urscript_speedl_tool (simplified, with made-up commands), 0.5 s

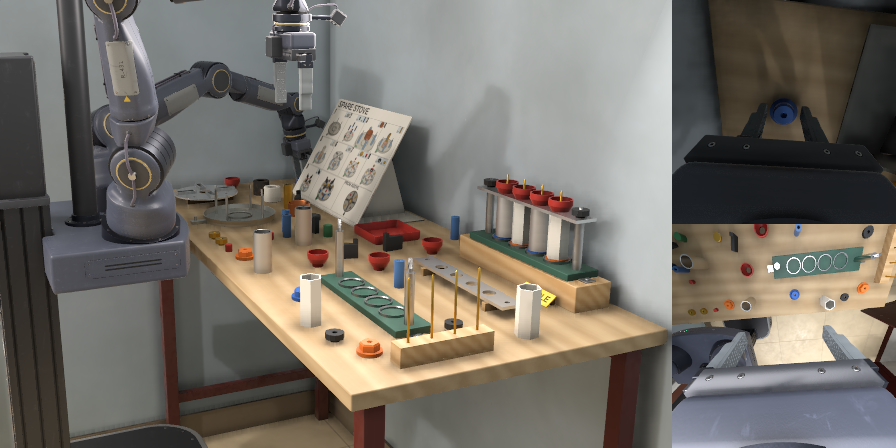R -78 182 1542, 0 100 0, 41 0 -91, 110. L -100 525 2493, 15 99 7, 42 0 -91, 48. Base. Camera 549, 0 26 97, 100 0 0

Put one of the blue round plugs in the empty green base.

right: speedl(in_tool([0.000, 0.000, 0.000, 0.00, 0.00, 0.00]), a=5)
right: rq_move(0)
left: speedl(in_tool([-0.002, 0.000, 0.005, 0.00, 0.01, 0.00]), a=5)
left: rq_move(255)
set_base([0.000, 0.000, 0.000])
